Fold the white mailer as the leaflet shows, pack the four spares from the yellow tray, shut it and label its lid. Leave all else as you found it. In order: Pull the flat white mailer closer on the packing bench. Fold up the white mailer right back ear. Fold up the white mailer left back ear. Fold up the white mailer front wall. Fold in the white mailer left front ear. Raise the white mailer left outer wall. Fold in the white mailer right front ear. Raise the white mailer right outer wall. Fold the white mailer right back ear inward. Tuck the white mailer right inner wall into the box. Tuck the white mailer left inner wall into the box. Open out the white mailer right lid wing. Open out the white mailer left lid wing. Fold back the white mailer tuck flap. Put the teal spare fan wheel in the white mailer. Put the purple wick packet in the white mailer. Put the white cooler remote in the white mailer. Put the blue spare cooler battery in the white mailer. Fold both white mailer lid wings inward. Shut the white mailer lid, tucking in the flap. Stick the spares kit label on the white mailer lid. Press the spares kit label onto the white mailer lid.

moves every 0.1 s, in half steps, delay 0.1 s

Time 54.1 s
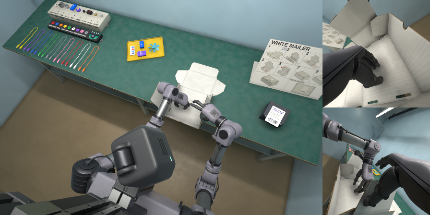C567 R532735338460579547449439560096t516488622i526605624m505607625r489540566l473537559e534747237 L507772362498600501403498524030t515476624i522431626m505431625r489460566l473463559e454729297

R589480459488508491500t500499501 Li501491501
R580478465484504490500
R541470483482502488500
R492458508481498485500
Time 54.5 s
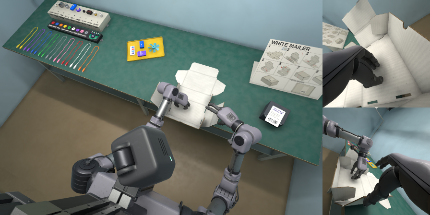C567 R552730330468585542449447568096t515488623i526605624m505607625r489540566l473537559e555741229 L507772362498600501403498524030t515476624i522431625m505431625r489460566l473463559e454729297

R462458530481494485500
R464464541479492483500 Li501489502
R493480541476490480500
R524498540474488478500
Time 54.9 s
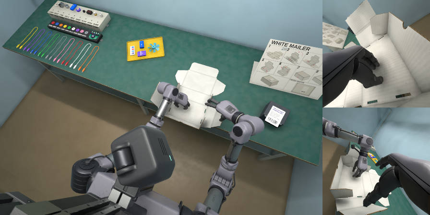C567 R549722334477593529442463572096t516488623i526605624m505607625r489540566l473537559e548737248 L507772362498600501403498524030t515476624i523430625m505431625r489460566l473463559e454729297

R531506528479490483500
R514502509 Li501492502
hold
hold
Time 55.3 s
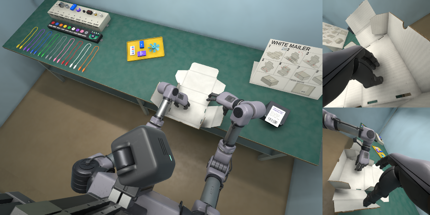C567 R553722340486598515434479572096t516488623i526605624m505607625r489540566l473537559e546728262 L507772362498600501403498524030t515476624i523430625m505431625r489460566l473463559e454729297

hold
hold
R499504496
Lm500499500
R499504496
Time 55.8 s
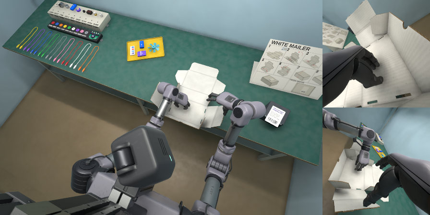C567 R553722340486598515434479572096t516488623i526605624m505607625r489540566l473537559e546728262 L507772362498600501403498524030t515476624i523430625m505431625r489460566l473463559e454729297

hold
Li501492502
Li501492503
hold
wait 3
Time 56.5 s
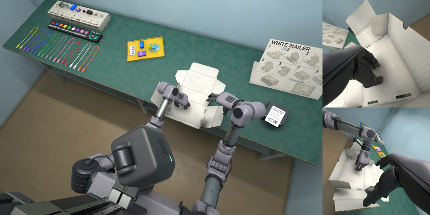C567 R553722340486598515434479572096t516488623i526605624m505607625r489540566l473537559e546728261 L507772362498600501403498524030t515476624i522431625m505430625r489460566l473463559e454729297

hold
hold
hold
Li501491501
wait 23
R500514516501498496500t499507502i499492502m500497500
R499526539502496492500t499511502i499489502m500493500
R499530549504494491500t500513501i499487501m500490500
R499532549505494489500t500511500i499489500m500489500
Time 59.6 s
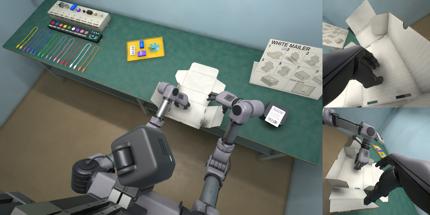C567 R553725344488598516432480571093t515493625i525598626m505603625r489540566l473537559e543727264 L507772362498600501403498524030t515476624i522431625m505430625r489460566l473463559e454729297

R499532547505494489500t500508500i499490500m500489500
R499532549505494489500t500508500i499490500m500489500
R501530549505496489500t500510500i499490500m500489500
R499530547505496489500t500509500i499490500m500489500
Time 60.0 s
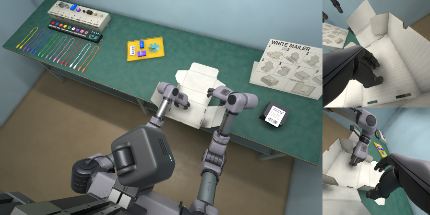C567 R554731355494598518428483567066t515506625i524585626m505589625r489540566l473537559e539723270 L507772362498600501403498524030t515476624i523430625m505430625r489460566l473463559e454729297

R499532547503494488500t500509500i500495500m500489500
R499532547505494489500t500509500i500495500m500493500
R500532545504496491500t500502500i500496500m500495500
R499536541504496493500t500503500m500496500
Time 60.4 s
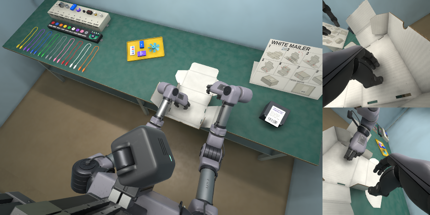C567 R554737366501598521424487564044t515517625i523576626m505576625r489540566l473537559e537716276 L507772362498600501403498524030t515476624i523430625m505430625r489460566l473463559e454729297

R498542526503496495500t500503499i500497499m500498499
R499552512501498496500t501513497i500494498m500494498r500501498l500501498
R500558500500500498500t500501500i500500499m500499500r500501500l500501500
R498554498i500502501r500500501
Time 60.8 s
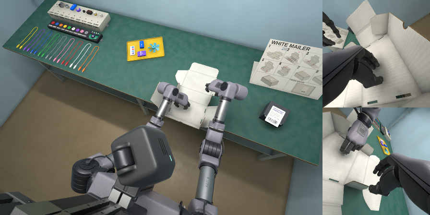C567 R554746373505597522422490562033t515523624i523570625m505572625r489540566l473537559e536712279 L507772362498600501403498524030t515476624i523430625m505430625r489460566l473463559e454729297

R499548496t499495501l500500501
R499540496
R499534496
R499532496 Li501492502
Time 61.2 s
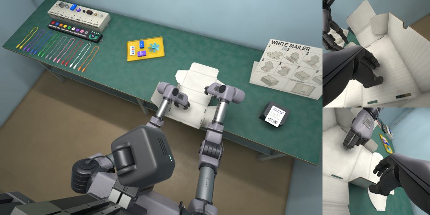C567 R555755373505597523422490562036t515521624i523572626m505572625r489540566l473538559e536713278 L507772362498600501403498524030t515476624i523430625m505430625r489460566l473463559e454729297

R499530496
R499528496
R499518496 Li501492502
Li501492503
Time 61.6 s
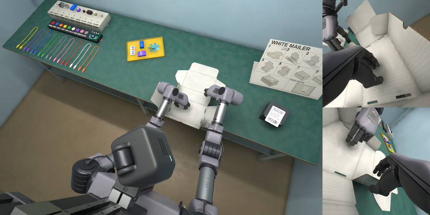C567 R555762373505597523422490562036t515521624i523572626m505572625r489540566l473538559e536714278 L507772362498600501403498524030t515476624i522431625m505430625r489460566l473463559e454729297

hold
hold
Rt500502500i500497500m500498500
Rt500506500i499494500m500495500
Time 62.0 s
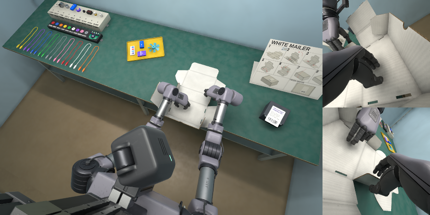C567 R555762373505597523422490562036t515521624i523572626m505572625r489540566l473538559e536714278 L507772362498600501403498524030t515476624i522431626m505430625r489460566l473463559e454729297

Ri499494500 Li501491501
Rt500505500i499493500m500495500
Rt500504500i499493500m500495500 Li501490501
Rt500504500i499493499m500495500
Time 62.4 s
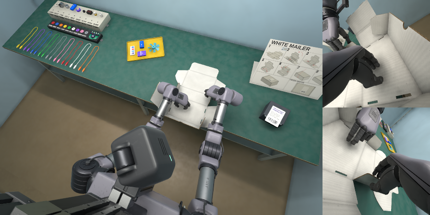C567 R555762373505597523422490562023t515528624i522564626m505566625r489540566l473538559e536714278 L507772362498600501403498524030t515476624i522431626m505430625r489460566l473463559e454729297

Rt500504500i499493499m500495500
Rt500504500i499494500m500495500
Rt500504500m500495500 Li501491501
Rt500504500i500495500m500495500
